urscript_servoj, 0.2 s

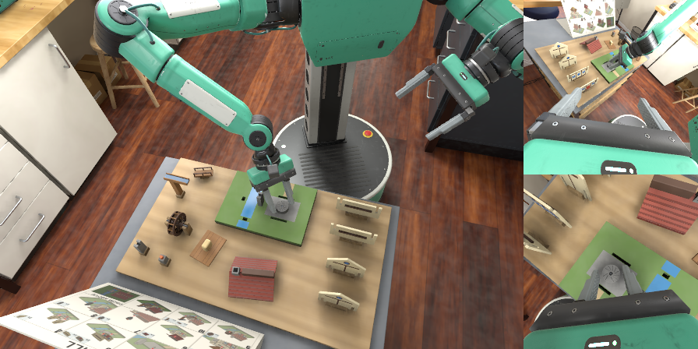R joints -57 125 30 127 -129 37 68, 534 -285 52, 47 16 -87, 33 -94 1, 43. L joints 62 36 -43 122 -89 75 6, 493 26 283, 10 -78 -61, -95 -26 18, 107. Torso joints 528. Camera 987 -314 848, -57 -1 -82, 11 99 -9
servoj([-0.9898, 2.1750, 0.5220, 2.2100, -2.2450, 0.6435, 1.1917]) # right
rq_move(155) # right
servoj([1.0826, 0.6236, -0.7476, 2.1291, -1.5593, 1.3014, 0.1087]) # left
rq_move(7) # left
set_torso([0.528])

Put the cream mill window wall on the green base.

servoj([-0.8823, 2.1594, 0.4915, 2.2331, -2.1359, 0.6634, 1.1349]) # right
servoj([1.1219, 0.5996, -0.8082, 2.1597, -1.7407, 1.3033, 0.3276]) # left
rq_move(81) # left
